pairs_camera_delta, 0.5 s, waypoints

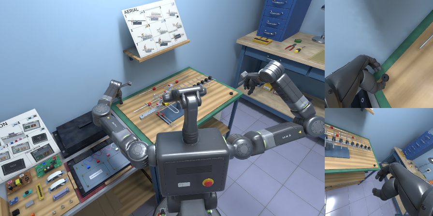R 461 -97 1002, 6 68 73, 3 -73 68, 28, tips 15 25 124, 24 68 125, 7 68 125, -10 40 66, -21 39 60. L -327 -69 1447, 6 75 66, 40 59 -71, 35, tips 15 -22 124, 23 -71 125, 6 -72 125, -10 -40 66, -22 -39 59. Base. Camera 1739, -6 -75 -66

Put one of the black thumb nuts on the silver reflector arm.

R: position x=+0 y=+0 z=+0 rotation rx=-0.1 ry=+0.0 rz=+0.0 grip=-1 thumb thumb_x=+0 thumb_y=+0 thumb_z=-1 index index_x=+0 index_y=+0 index_z=+0 middle middle_x=+0 middle_y=+0 middle_z=+0 ring ring_x=+0 ring_y=+0 ring_z=+0 little little_x=+0 little_y=+0 little_z=+1 | L: position x=+2 y=+25 z=+22 rotation rx=+0.0 ry=+0.0 rz=+0.7 grip=-1 thumb thumb_x=+0 thumb_y=+0 thumb_z=+0 middle middle_x=+0 middle_y=+0 middle_z=+0 ring ring_x=+0 ring_y=+0 ring_z=+0 little little_x=+1 little_y=+0 little_z=+0 | base forward=+0 left=+0 turn_left=+0.0
